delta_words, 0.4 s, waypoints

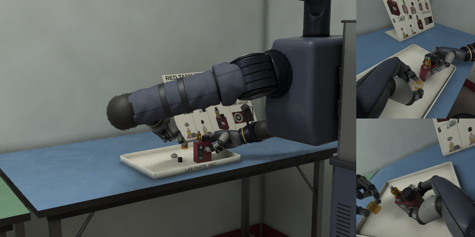R 87 481 1755, -82 43 -38, -42 0 91, 23, tips 16 27 124, 24 65 126, 7 66 125, -10 43 56, -22 42 51. L 11 438 1682, 63 78 2, 3 0 -100, 10, tips 16 -29 124, 15 -63 125, 7 -45 62, -10 -42 56, -22 -42 51. Base. Camera 532, 0 21 98, 100 2 0

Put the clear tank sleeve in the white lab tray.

R right 0 close 15t504531488i497482494m499487495r500499500l501499501 L left 1 down 58 near 2 cw 5 close 10t501489497i502510497m500500500r500500500l501501501 B500500500
